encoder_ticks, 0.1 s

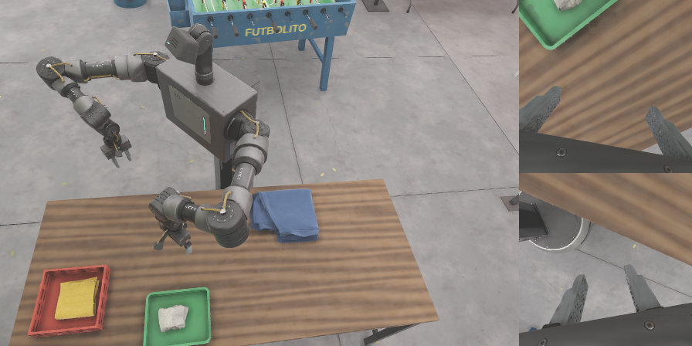R joints 92 42 -110 138 -71 -14 99, 354 -239 1010, 1 9 -100, 100 -10 0, 48. L joints 102 35 -115 121 -70 -1 -5, 447 240 1044, 1 0 -100, 3 -100 0, 110. Torso joints 869. Base. Camera 681 734 2239, -47 -33 -82, -66 75 8
3096,2521,793,3622,1242,1892,3176,48,3210,2443,744,3423,1253,2040,1996,110,869,0,0,2048

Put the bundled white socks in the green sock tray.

3096,2521,793,3623,1242,1892,3177,48,3223,2411,757,3504,1245,2039,2185,110,868,0,0,2048
